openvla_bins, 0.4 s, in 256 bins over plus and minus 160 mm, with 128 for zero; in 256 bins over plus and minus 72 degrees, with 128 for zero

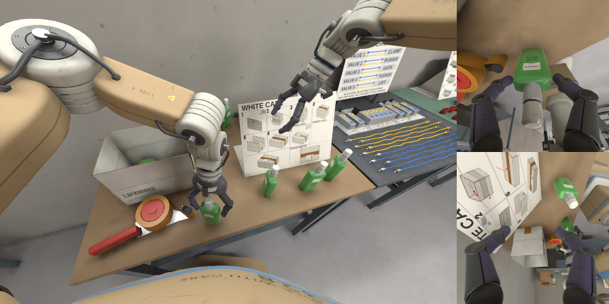R 159 -103 484, -40 62 67, 5 74 -67, 78, tips 0 -47 146, 0 47 147. L -56 175 464, -6 82 57, 97 17 -16, 69, tips 0 43 146, 0 -42 147. Base. Head 4 48. Camera 564, 0 -66 -75

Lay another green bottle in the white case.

128 128 128 128 128 128 157 128 128 128 128 128 128 128 128 128 128 128 128 112 128 122 128 128 134 128 128 128 128 128 128
